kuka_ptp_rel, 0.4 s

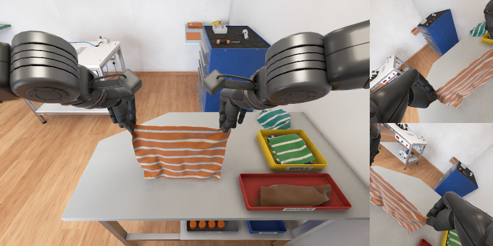R joints 156 31 -136 128 92 -44 83, 403 -99 285, -1 8 -100, 99 14 0, 0, tips 13 38 125, 17 51 125, 4 49 126, -12 47 122, -27 49 110. L joints 129 51 -104 129 82 -71 74, 405 139 285, -2 -7 -100, -99 14 1, 0, tips 16 -40 125, 17 -52 126, 5 -47 126, -13 -47 122, -27 -48 109. Torso joints 278. Base. Head 0 40. Camera 101 1 574, 73 0 -68, 0 -100 0

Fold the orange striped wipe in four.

R: PTP_REL {A1 -9.36, A2 2.11, A3 4.23, A4 -2.94, A5 -5.90, A6 -3.87, A7 0.30}
R: GRIP(0.5)
L: PTP_REL {A1 -3.75, A2 -1.21, A3 -2.21, A4 -2.65, A5 -3.97, A6 2.83, A7 -0.46}
L: GRIP(0.6)
